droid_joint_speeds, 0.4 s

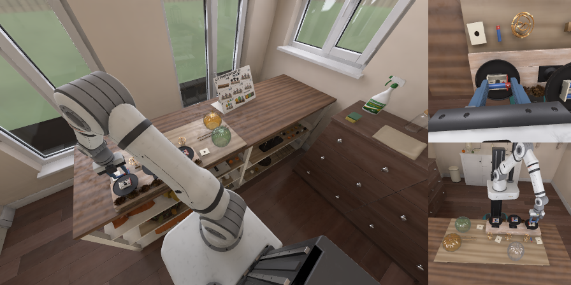R joints -25 37 103 0 39 31, 552 230 148, 2 1 -100, -10 -99 -1, 43. Torso joints 543. Base. Head -40 49. Camera -17 100 791, 50 -42 -76, -64 -77 0

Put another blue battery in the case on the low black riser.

[-0.04, 0.13, 0.00, -0.01, -0.10, 0.12, 0.71, 0.000, 0.000, 0.000, 0.000, 0.00, 0.00]
